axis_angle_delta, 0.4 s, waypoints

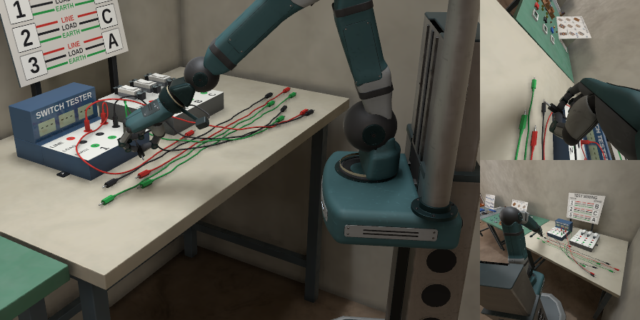R 574 31 91, 28 -28 -92, 88 46 13, 1, tips 18 34 106, 20 56 108, 6 44 63. Base. Camera 203 1272 667, 10 -90 -43, -99 -11 -1

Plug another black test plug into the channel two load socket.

position: 5.7 -6.4 2.0; rotation: -0.78 -0.57 0.24 17.3; gripper: 0.0; thumb: 0.2 1.6 -0.9; index: 0.3 -1.6 -1.1; middle: 0.0 0.1 0.0
base: 0.0 0.0 0.0
